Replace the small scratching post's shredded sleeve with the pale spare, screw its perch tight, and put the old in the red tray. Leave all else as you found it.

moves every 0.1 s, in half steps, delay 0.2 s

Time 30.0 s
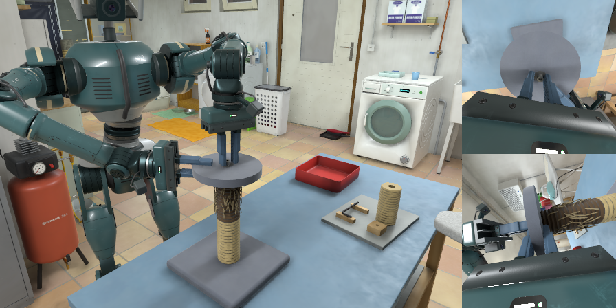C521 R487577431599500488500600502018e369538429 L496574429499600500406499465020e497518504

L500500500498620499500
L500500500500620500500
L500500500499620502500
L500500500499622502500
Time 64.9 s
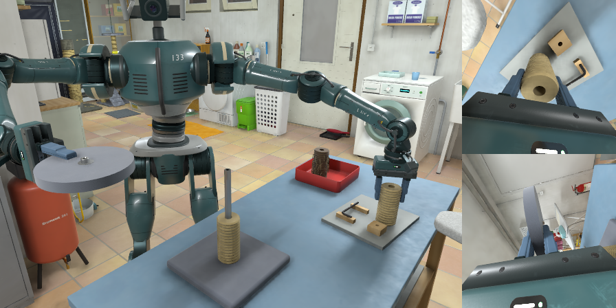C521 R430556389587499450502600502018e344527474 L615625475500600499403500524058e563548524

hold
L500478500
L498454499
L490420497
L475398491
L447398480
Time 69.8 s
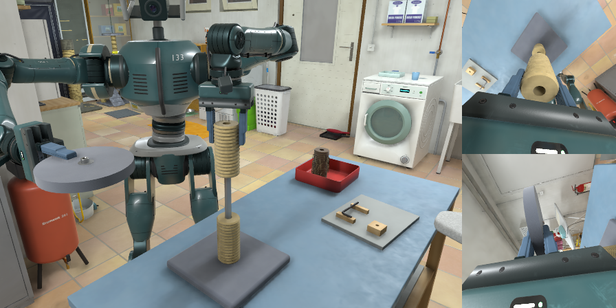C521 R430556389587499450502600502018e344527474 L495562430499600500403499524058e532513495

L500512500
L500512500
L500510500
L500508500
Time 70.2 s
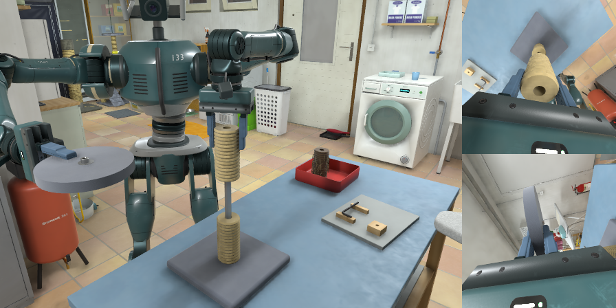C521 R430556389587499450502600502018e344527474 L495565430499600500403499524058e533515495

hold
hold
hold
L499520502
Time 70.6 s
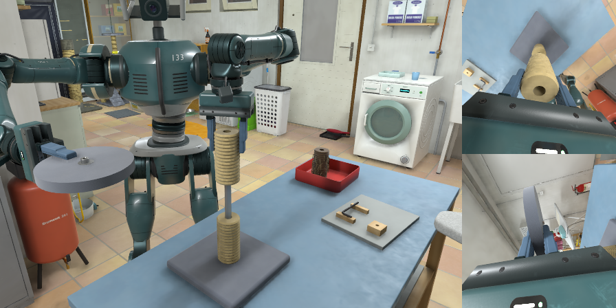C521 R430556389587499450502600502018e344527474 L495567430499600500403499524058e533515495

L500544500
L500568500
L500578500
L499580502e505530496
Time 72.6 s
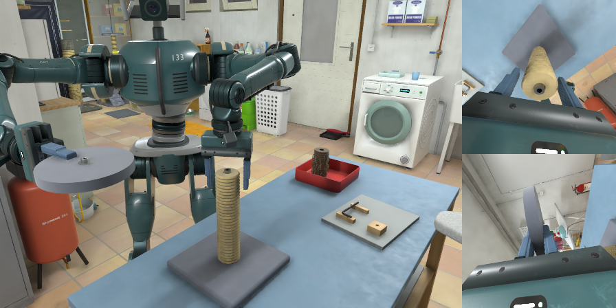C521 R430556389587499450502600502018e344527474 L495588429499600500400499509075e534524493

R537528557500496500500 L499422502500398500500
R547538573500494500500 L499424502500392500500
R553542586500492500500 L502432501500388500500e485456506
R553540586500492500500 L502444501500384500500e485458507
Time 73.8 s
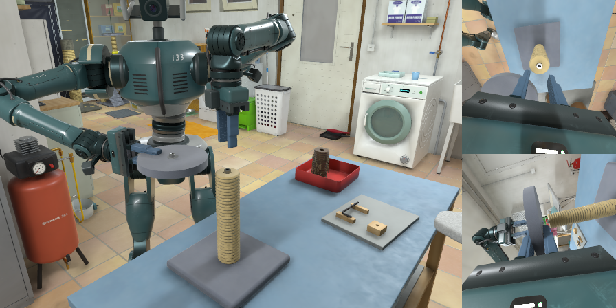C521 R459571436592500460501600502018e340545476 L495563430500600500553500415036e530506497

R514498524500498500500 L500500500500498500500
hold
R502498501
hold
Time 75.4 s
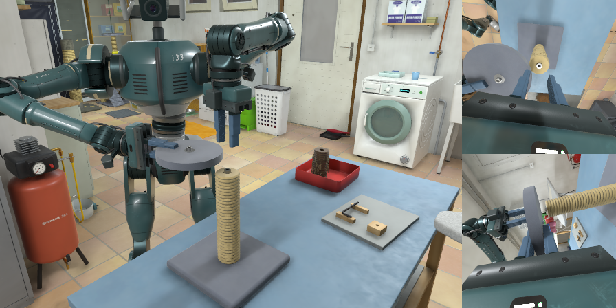C521 R467571443592500462500600502018e345543473 L495563430500600500564500423036e529506497

R574502470
R564502474
R548504478
R531504485
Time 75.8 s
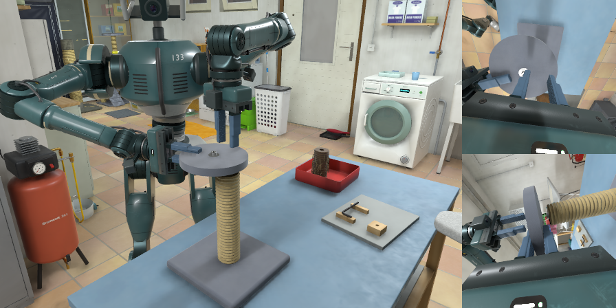C521 R482572437592500462500600502018e360545467 L495563429500600500564500423036e529506497

R515502493
R505500498498500499500
L499500502
hold
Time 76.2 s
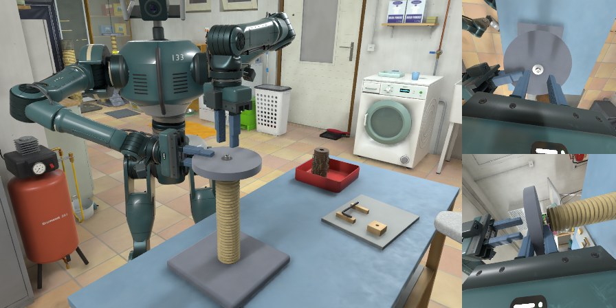C521 R488573434592500462500600502018e368547466 L495563429500600500564500423036e529506497

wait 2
R501498498
R503498495
R502500496
R500504500
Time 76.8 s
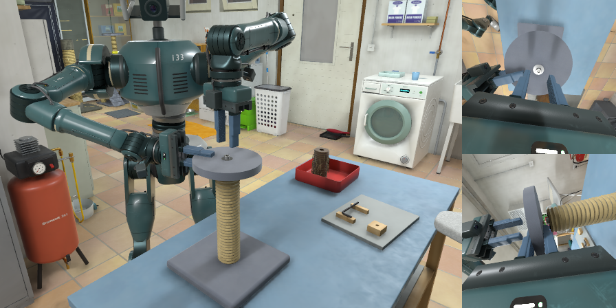C521 R488573434592500462500600502018e368547466 L495563430500600500564500423036e529506497

R500504500
R500504500
R500504500
hold
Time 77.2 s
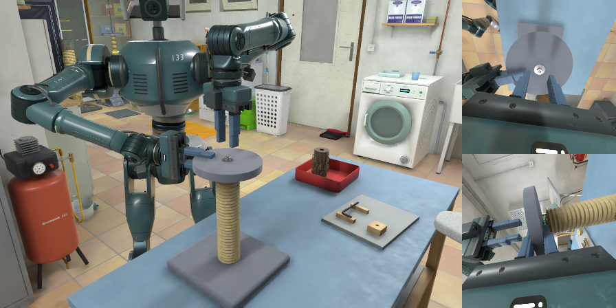C521 R489574433592500462500600502018e368548466 L495563430500600500564500423036e529506497

R500502500
R500504500
R499506502
R499508502
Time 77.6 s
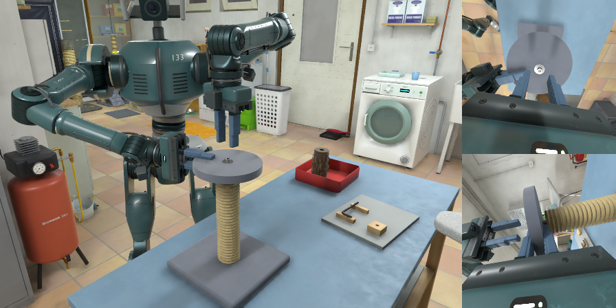C521 R489575433592500462500600502018e368548466 L495563430500600500564500423036e529506497

R500504500e503496499
Re505496498
hold
R500500500
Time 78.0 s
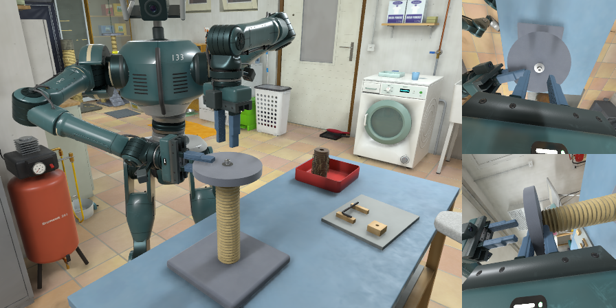C521 R489576433592500462500600502018e368549466 L495563430500600500564500423036e529506497

hold
hold
L497518496500500500490
L496538495500500500485
L497548496
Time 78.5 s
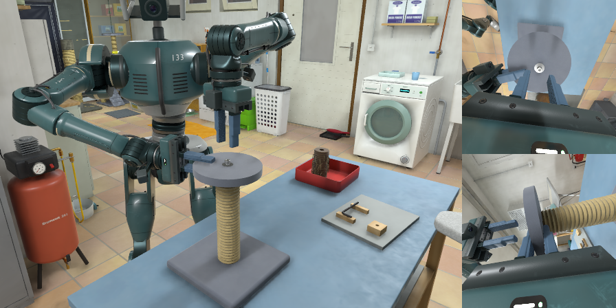C521 R489576433592500462500600502018e368549466 L495563430500600500564500423036e529506497

L500542500
L500530500
L500516500500500500480
L500508500
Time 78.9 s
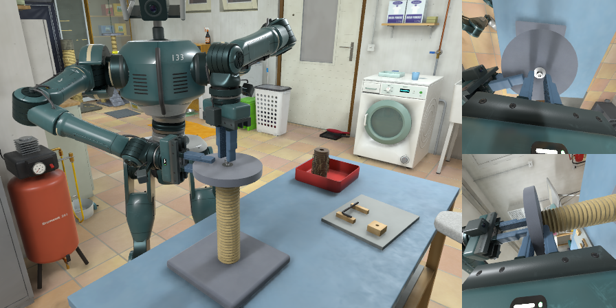C521 R489576433592500462500600502018e368549466 L495572429500600500564500423021e530509495

hold
hold
L499504502500508500500
L499504502500550500500
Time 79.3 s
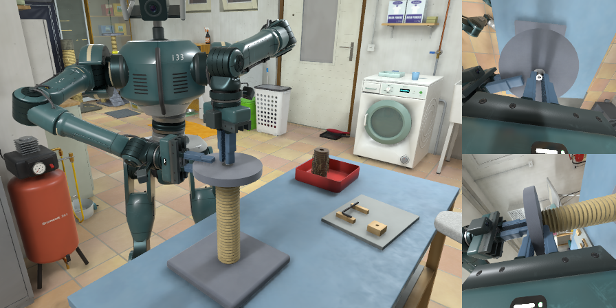C521 R489576433592500462500600502018e368549466 L495573429500600500564500423012e530510495

L499504502500594500500
L499504502500616500500
L499504502500620500500
L500504500500620500500
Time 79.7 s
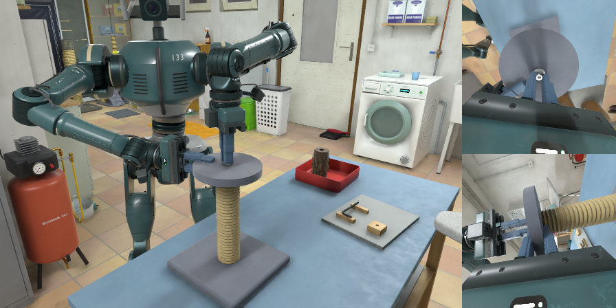C521 R489576433592500462500600502018e368549466 L495573429500600500513500401012e531512495

L500504500500620500500
L500504500500622500500
L498504499500622500500e503508499
L498504499500622500500
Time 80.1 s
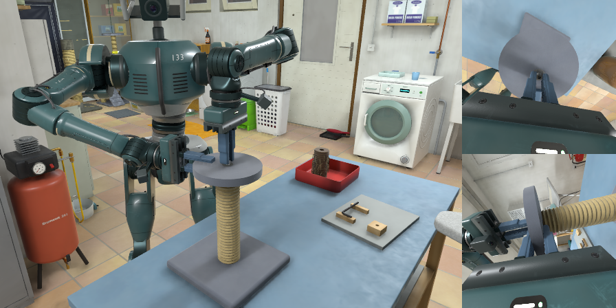C521 R489576433592500462500600502018e368549466 L495573429499600500441499419012e532515495

L498504499498620499500
L498504499500622500500
L498504499500622500500
L496504498500622500500
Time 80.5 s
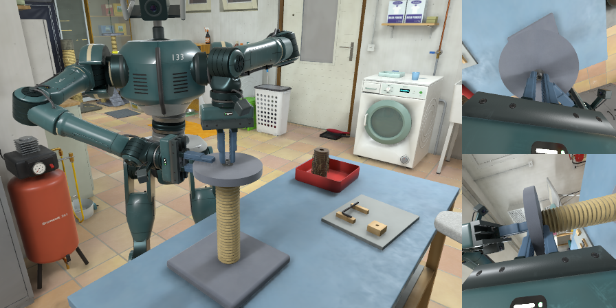C521 R489576433592500462500600502018e368549466 L495573429500600499400500493012e533517494

L496504498500622500500
L496504498500622500500
L496504500500622500500e500502500
L496504500500620500500
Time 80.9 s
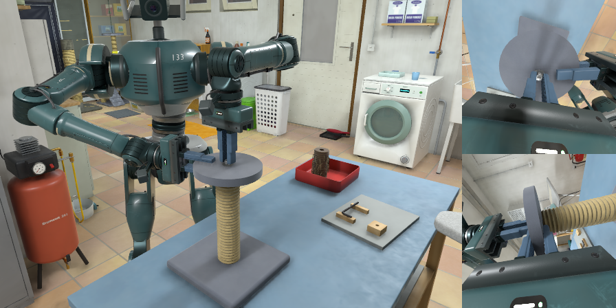C521 R489576433592500462500600502018e368549466 L495573429500600500432500573012e534519494

L496504500500622500500
L496504500500622500500
L496504500502622501500
L495504502502622501500
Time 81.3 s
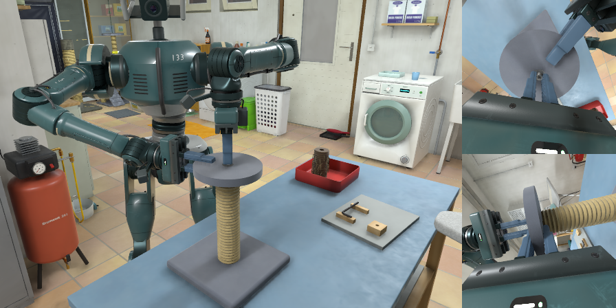C521 R489576433592500462500600502018e368549466 L495573429500600499513501599012e534521494

L495504502500622500500
L495504502500622500500
L496504503502622501500
L496504503503622499500
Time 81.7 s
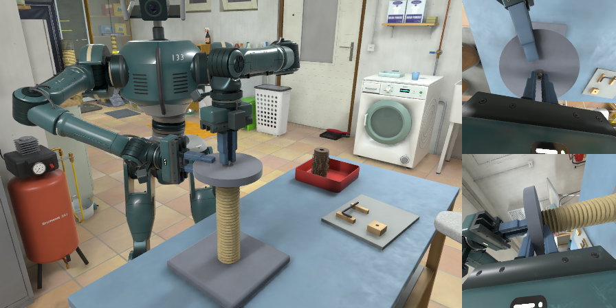C521 R489576433592500462500600502018e368549466 L495573429500600499590501544012e534523494

L496504503503614499500e498502499
L496504503502572501500
L496504503500528500500
hold
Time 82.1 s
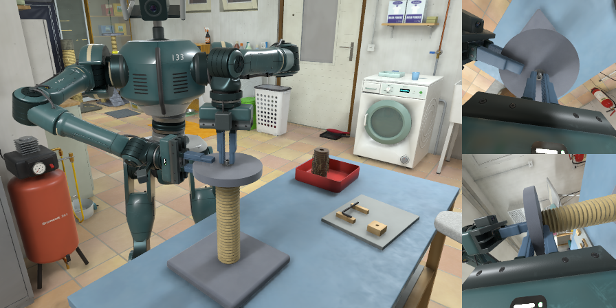C521 R489576433592500462500600502018e368549466 L495573429500600499597500475012e534524493

hold
L500500500500500500500
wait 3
L500500500500500500510
L500500500500500500508
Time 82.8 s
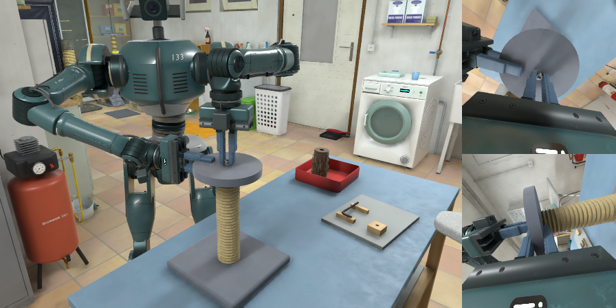C521 R489576433592500462500600502018e368549466 L495573429500600499595500470012e534524493

hold
hold
L499500502500498500500
L499502502502462501500
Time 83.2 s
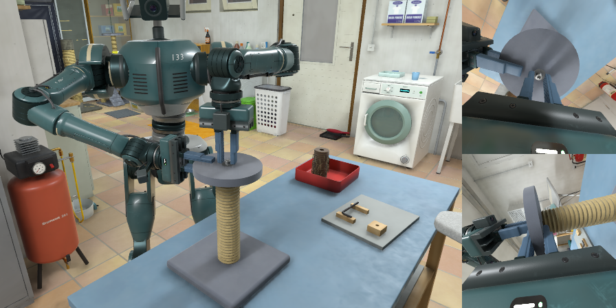C521 R489576433592500462500600502018e368549466 L495573429500600499595500470020e534524493

L497504501502414501500
L497504501500386500500
L499502502500380500500
L499500502500380500500
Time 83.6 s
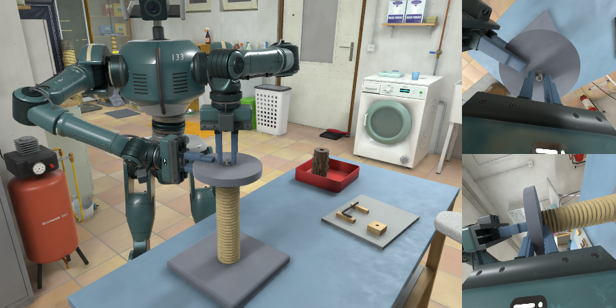C521 R489576433592500462500600502018e368549466 L495574429499600500599501511020e534524493

L500500500500380500500e497488501
L500500500500380500500
L500498500499380502500
L499500502499378502500
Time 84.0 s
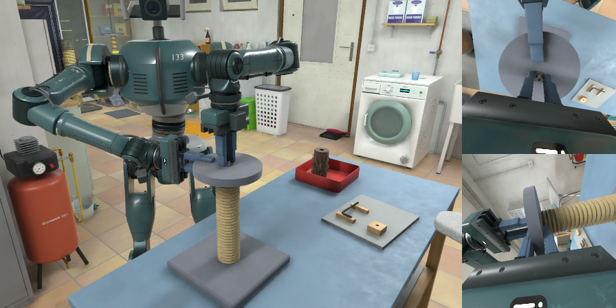C521 R489576433592500462500600502018e368549466 L495574429500600500555500583020e534523493

L500500500500378500500
L500500500500380500500
L500500500500380500500e496486500
L499500502500380500500
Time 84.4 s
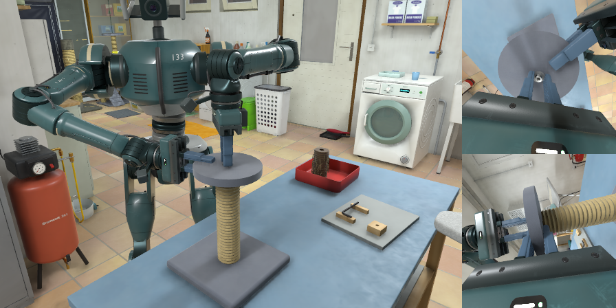C521 R489576433592500462500600502018e368549466 L495574429499600500470500595020e534521494

L499500502500380500500
L499500502500380500500
L500500500500380500500
L500500500500378500500
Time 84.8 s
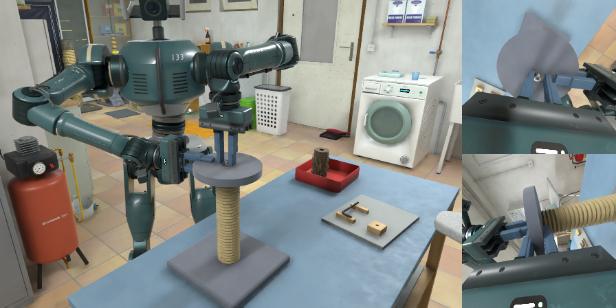C521 R489576433592500462500600502018e368549466 L495574429500600500407500538020e533519494

L500500500500378500500
L500500500500380500500e496484503
L500500500500380500500
L500500500500378500500
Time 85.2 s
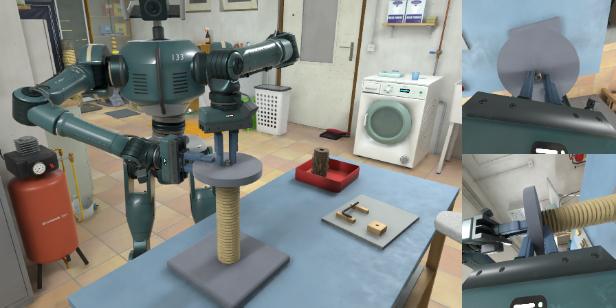C521 R489576433592500462500600502018e368549466 L494574429499600500418500443020e533517494

L499500502500380500500
L500500500500380500500
L500500500500380500500
L500500500500380500500e494484503
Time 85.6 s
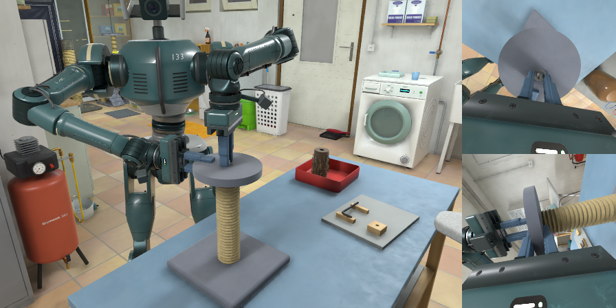C521 R489576433592500462500600502018e368549466 L494574429500600500481500402020e532515494

L499500502500382500500
L499500502500418500500
L500500500500466500500
hold
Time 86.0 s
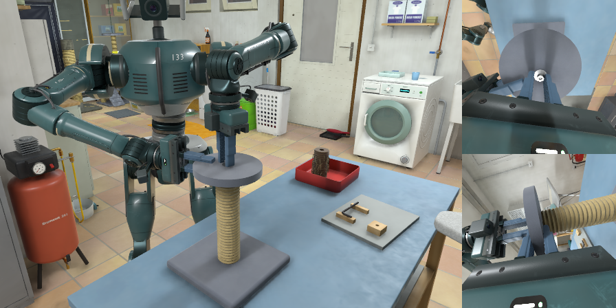C521 R489576433592500462500600502018e368549466 L494574429500600500561500421020e531512495

hold
L499500502500500500480
hold
hold
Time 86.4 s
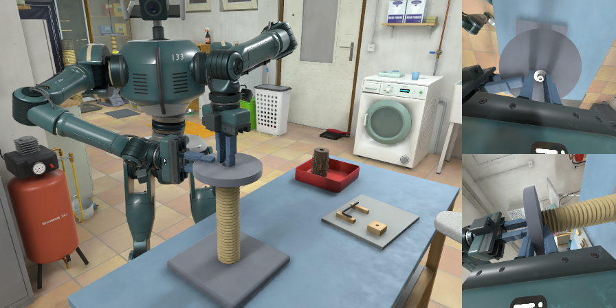C521 R489576433592500462500600502018e368549466 L494575429500600500567500425020e531511495

hold
L495500504500504500500
L495500504500542500500
L495500504502588501500
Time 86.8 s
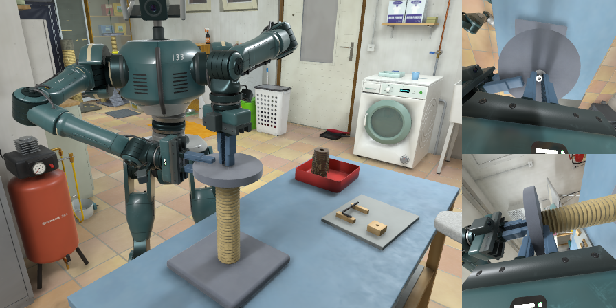C521 R489576433592500462500600502018e368549466 L495575429500600499567500426012e531511495

L497500505502616501500
L497500505500622500500
L496500503501622498500
L496500503501624498500e501508498
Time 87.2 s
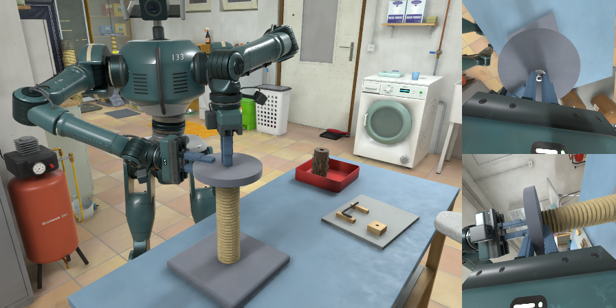C521 R489576433592500462500600502018e368549466 L495575429499600499499499400012e532514495

L496500503500624500500
L496500503502624501500
L496500503502622501500
L497500501500622500500
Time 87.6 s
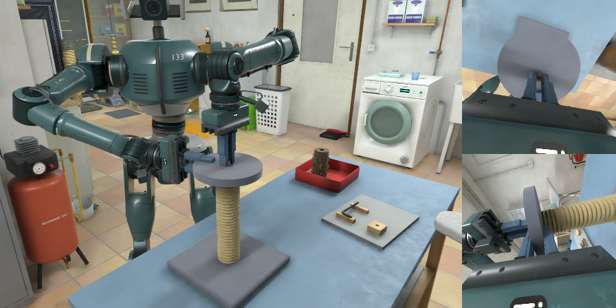C521 R489576433592500462500600502018e368549466 L495575429500600499429499430012e533516495

L496500500500624500500
L496500500500624500500
L495500502500624500500e499504497
L495500502500624500500
